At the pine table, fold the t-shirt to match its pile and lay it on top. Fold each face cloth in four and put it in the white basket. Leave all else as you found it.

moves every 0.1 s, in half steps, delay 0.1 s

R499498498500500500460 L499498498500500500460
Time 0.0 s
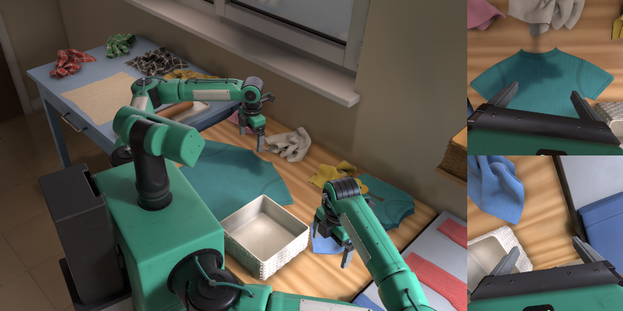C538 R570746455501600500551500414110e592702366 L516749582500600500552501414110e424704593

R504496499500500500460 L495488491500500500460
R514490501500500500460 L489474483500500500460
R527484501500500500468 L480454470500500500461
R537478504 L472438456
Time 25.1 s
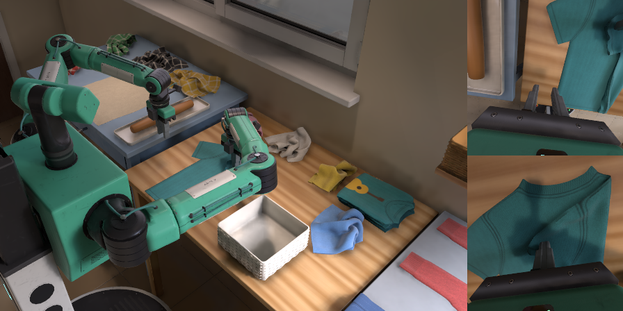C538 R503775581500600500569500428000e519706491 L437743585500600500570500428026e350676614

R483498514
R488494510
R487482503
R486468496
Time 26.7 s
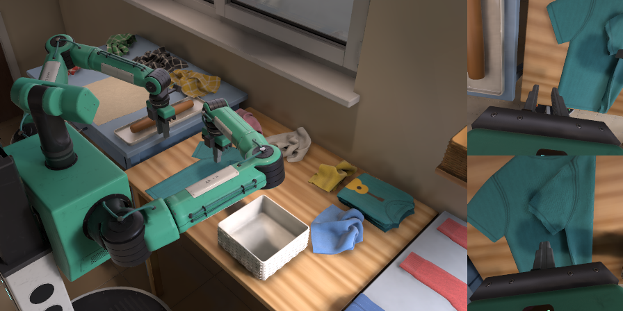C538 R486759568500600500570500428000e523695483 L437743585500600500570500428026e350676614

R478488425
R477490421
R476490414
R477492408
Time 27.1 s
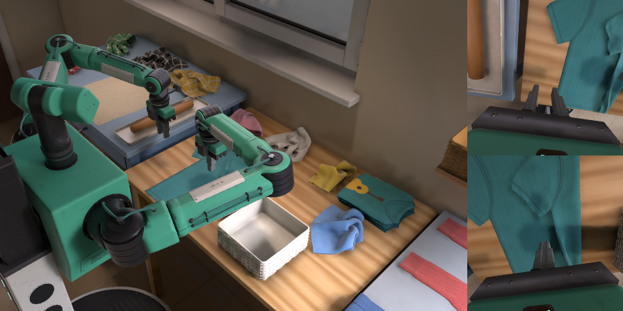C538 R482757552500600500569500428000e529693473 L437743585500600500570500428026e350676614

R477492402
R476494398e520490440
R476494391e521490431
R476496391e520494430
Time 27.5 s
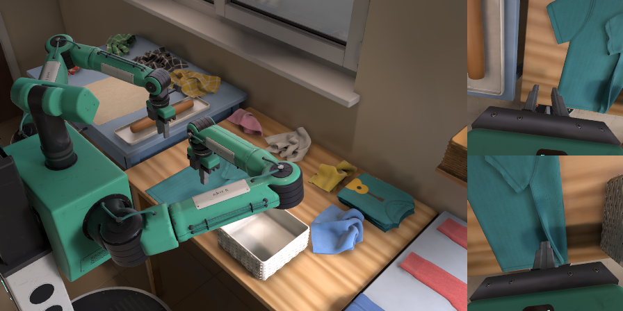C538 R477756533500600501570500428000e534692460 L437743585500600500570500428026e350676614

R480498408
R486498432
R491498461
hold
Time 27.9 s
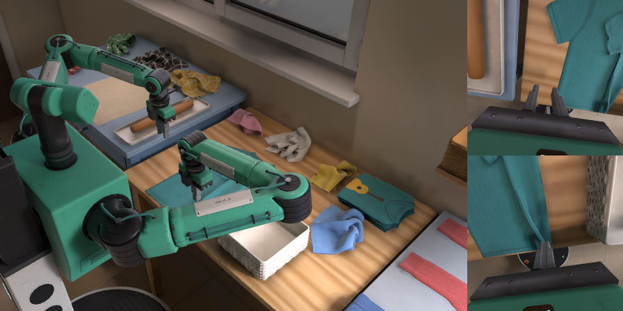C538 R473755514500600501569500428000e537691448 L437743584500600500570500428026e350676614

hold
hold
R499500498
hold
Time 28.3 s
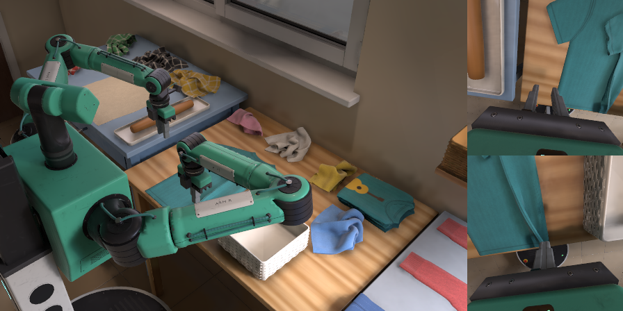C538 R472755512500600500569500428000e537691447 L437743584500600500570500428026e350676615

R499500498
hold
R499500498
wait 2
R498516494
R497534487
R495552481
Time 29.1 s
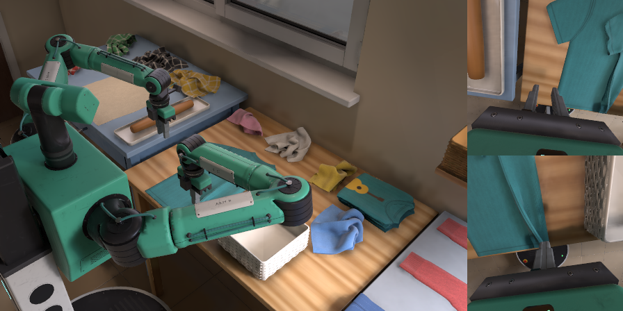C538 R472758512500600500570500428000e537692447 L437743584500600500570500428026e350676614

R494560479
R489560480e503532503
R490548485
R492532491
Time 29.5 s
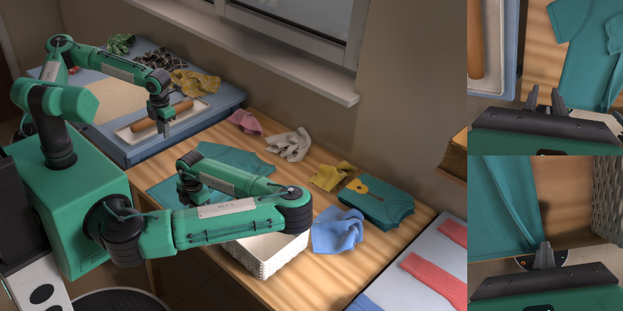C538 R471770508500600500569500428000e538699447 L437743584500600500570500428026e350676615

R493520495
R488510504
R480504514
R473500524
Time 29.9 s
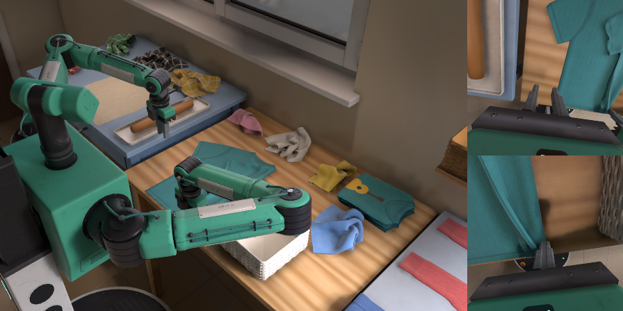C538 R469775508500600500569500428000e538702449 L437743584500600500570500428026e350676615

R470500530
R467500529
R469500528
R470498527
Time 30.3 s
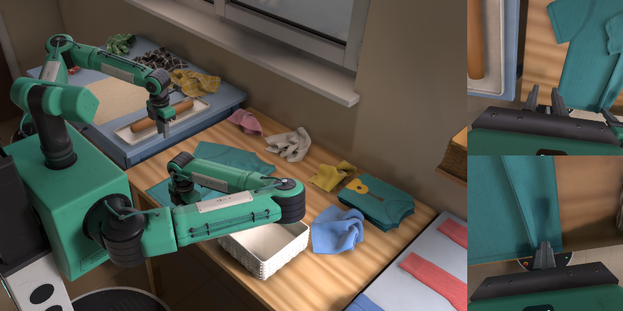C538 R462775514500600500569500428000e535703459 L437743585500600500570500428026e350676615

R472500526
R473500524e486500537
R475500523e486500534
R480498519e487500529
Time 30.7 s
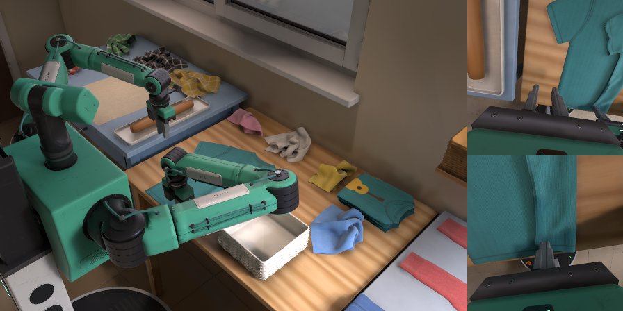C538 R457775520500600500569500428000e532703468 L437743585500600500570500428026e350676614

R484498515e492500522
hold
hold
hold
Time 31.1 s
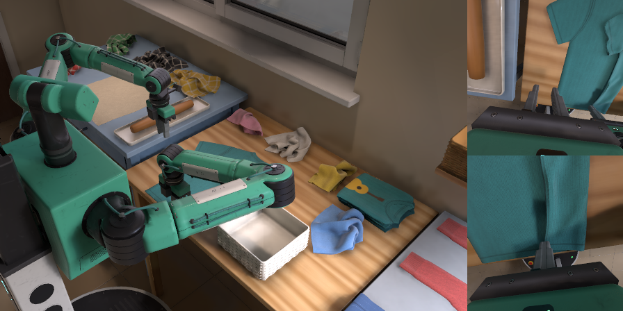C538 R454775523500600500569500428000e530703473 L437743585500600500570500428026e350675615

hold
hold
R499498498
hold
R499496498
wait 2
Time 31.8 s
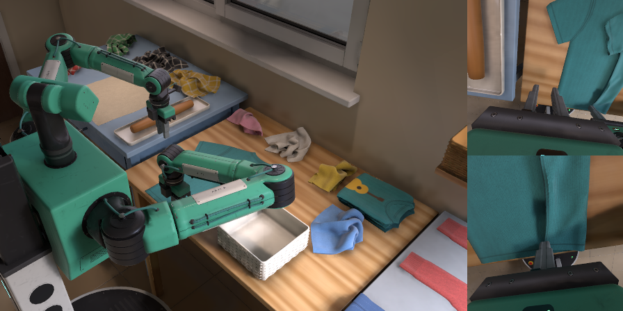C538 R454775523500600500569500428000e530703473 L437743585500600500570500428026e350675615

hold
R497490500500500500530 L513502510500500500504
R494478505 L527508524
R487468513 L542516538
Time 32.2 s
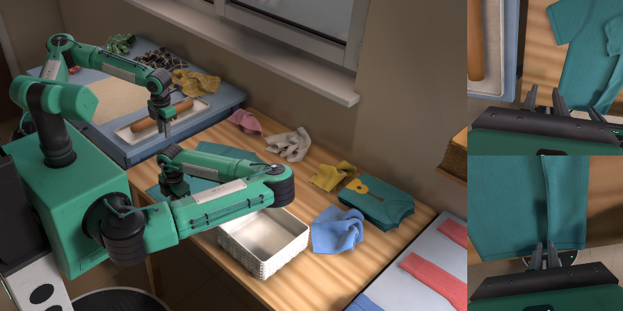C538 R454773523500600500569500428021e530702473 L439744586500600500570500428030e351675615

R481466518 L550524549
R474468521 L554528554e545514502
R469474525 L556532553e550514501
R466484528 L552534548e550520501
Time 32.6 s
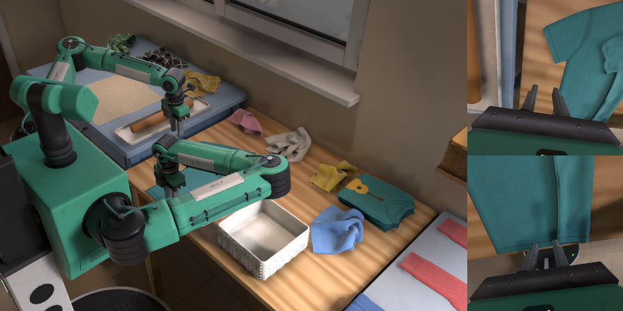C538 R449767528500600500570500428030e527699478 L449749597499600500570500428030e358678615

R464492532 L549538548e547524501
R458498537 L548544546e547530501
R452502542 L549546545e548530499
R443508547 L545552543e550534498
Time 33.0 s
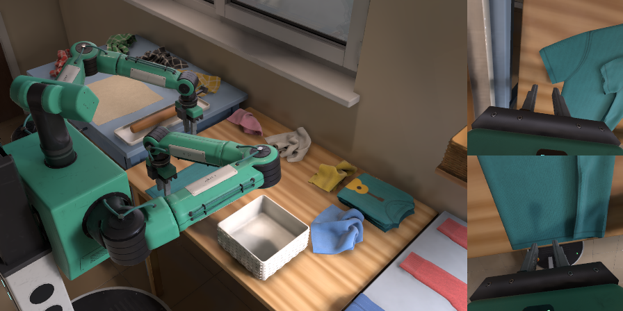C538 R441766535500600500569500428030e521698487 L460758607499600500569500428030e368683616

R439514549 L543556540e550532495
R449514542 L534548532e540532496
R463512530 L525534521e530524496
R480506516 L515516509e519516498
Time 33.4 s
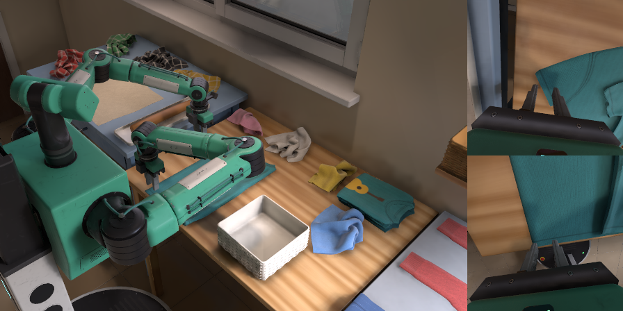C538 R430769545500600499569499428030e510700500 L468769615499600500569500428030e377689615

hold
hold
hold
hold
